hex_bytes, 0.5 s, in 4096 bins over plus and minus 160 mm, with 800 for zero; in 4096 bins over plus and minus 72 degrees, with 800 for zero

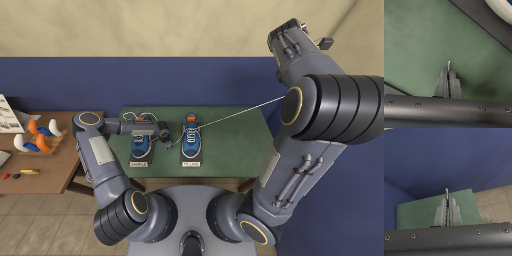R 411 320 415, 63 77 -9, -14 0 -99, 4. L -162 790 405, 0 100 0, -50 0 87, 4. Base. Head 0 54. Camera 802, 0 81 59, 100 0 0

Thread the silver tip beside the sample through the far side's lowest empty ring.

8018037FE800800800FFF93486A2B67F881C837FFF800800800800800
